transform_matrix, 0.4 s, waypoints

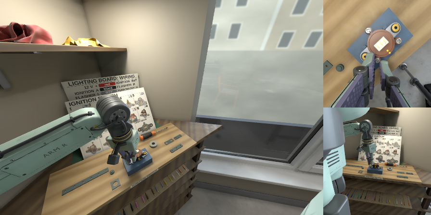R 548 -78 103, 14 -10 -98, -62 -79 0, 7. Base. Camera 236 -44 485, 77 -43 -47, -48 -87 0
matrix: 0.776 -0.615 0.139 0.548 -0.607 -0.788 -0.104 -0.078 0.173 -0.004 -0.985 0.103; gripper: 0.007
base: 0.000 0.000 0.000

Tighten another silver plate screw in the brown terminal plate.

matrix: 0.795 -0.590 0.142 0.548 -0.582 -0.807 -0.100 -0.078 0.173 -0.003 -0.985 0.103; gripper: 0.000
